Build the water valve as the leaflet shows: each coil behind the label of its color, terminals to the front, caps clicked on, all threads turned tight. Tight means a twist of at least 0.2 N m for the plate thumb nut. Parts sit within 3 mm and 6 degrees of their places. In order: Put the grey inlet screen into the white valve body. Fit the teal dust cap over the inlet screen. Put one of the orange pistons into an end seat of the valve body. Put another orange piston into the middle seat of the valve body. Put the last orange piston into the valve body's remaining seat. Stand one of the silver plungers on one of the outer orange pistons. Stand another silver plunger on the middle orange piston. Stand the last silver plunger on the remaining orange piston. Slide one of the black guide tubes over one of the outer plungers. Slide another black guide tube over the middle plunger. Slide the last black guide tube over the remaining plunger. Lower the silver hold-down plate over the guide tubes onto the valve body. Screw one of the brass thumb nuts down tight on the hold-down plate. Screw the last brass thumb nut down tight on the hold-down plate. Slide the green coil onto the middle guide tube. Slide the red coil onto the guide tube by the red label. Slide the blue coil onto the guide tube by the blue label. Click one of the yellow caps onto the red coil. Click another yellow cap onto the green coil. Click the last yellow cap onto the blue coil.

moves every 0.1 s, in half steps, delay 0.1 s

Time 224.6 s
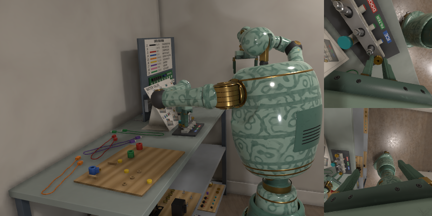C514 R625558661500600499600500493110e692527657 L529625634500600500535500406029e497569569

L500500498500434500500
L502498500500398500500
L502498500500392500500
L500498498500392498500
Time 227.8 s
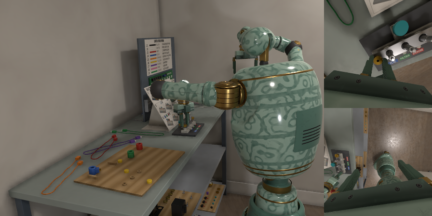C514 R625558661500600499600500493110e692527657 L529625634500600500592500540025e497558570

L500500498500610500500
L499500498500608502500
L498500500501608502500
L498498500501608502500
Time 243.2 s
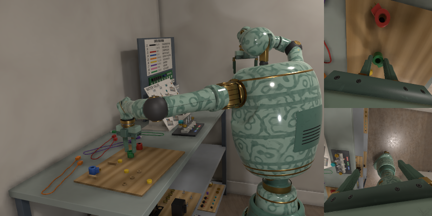C514 R625558661500600499600500493110e692527657 L458630559500600500587500451031e493563496

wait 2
L500480498
L505460503500496500500
L521446524500488500500
L541444545500480500500
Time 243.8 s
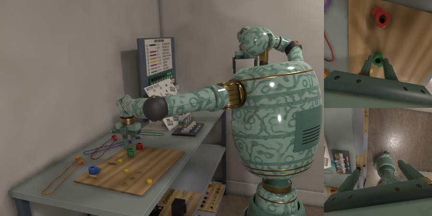C514 R625558661500600499600500493110e692527657 L459626560500600500588500453031e493563496

L554458565500476498500
L562478575500476498500
L565484580500476498500e481500555
L565484580500476498500e481494561
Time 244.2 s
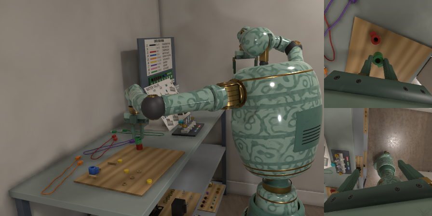C514 R625558661500600499600500493110e692527657 L469617572500600500595500468031e490563503

L566484578500476500500
L566484576500476500500
L566482578500476498500
L564482577500476498500
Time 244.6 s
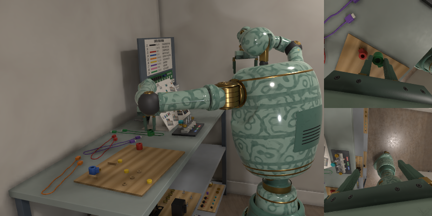C514 R625558661500600499600500493110e692527657 L484614590499600500599501486031e486562517

L564484577500476498500
L564482577502476499500
L566482576502476499500
L566484576500476500500
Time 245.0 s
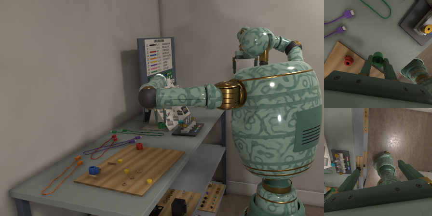C514 R625558661500600499600500493110e692527657 L498611607500600500600500504031e486559536

L566484578500476500500
L566482578502476499500
L564482577502476499500
L564482575500476500500
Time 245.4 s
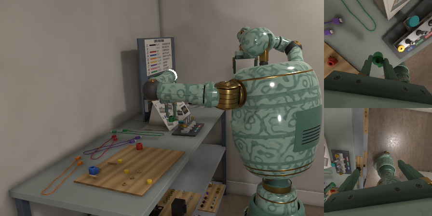C514 R625558661500600499600500493110e692527657 L512607624500600500597500523031e490555555

L566484576500476500500
L566484578502476499500
L564492577502476499500
L560500574502478500500
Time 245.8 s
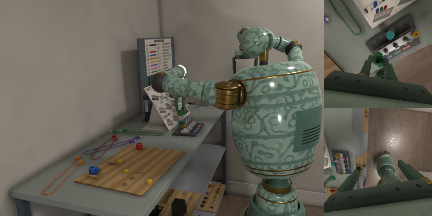C514 R625558661500600499600500493110e692527657 L524604639500600499592500539031e501550573

L546514556502482500500
L529526534502488500500
L511526513502494499500
L501518502
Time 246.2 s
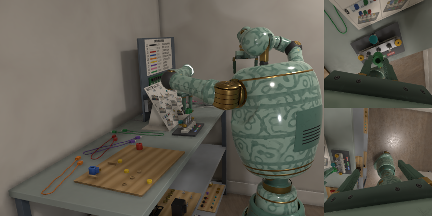C514 R625558661500600499600500493110e692527657 L537607653500600500585501553031e511550586

L498510500
hold
hold
hold
